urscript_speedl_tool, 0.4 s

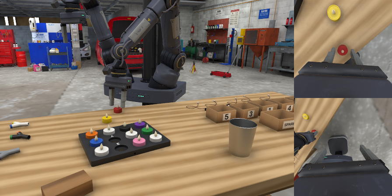R -330 17 1009, 0 100 0, -90 0 43, 110. L -130 281 878, -7 99 -11, -86 0 51, 50. Camera 318, 0 28 96, 100 0 0

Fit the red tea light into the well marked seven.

speedl(in_tool([0.001, 0.000, 0.000, 0.00, 0.00, 0.00]), a=5) # right
rq_move(0) # right
speedl(in_tool([-0.004, -0.002, 0.021, 0.00, 0.00, 0.00]), a=5) # left
rq_move(140) # left
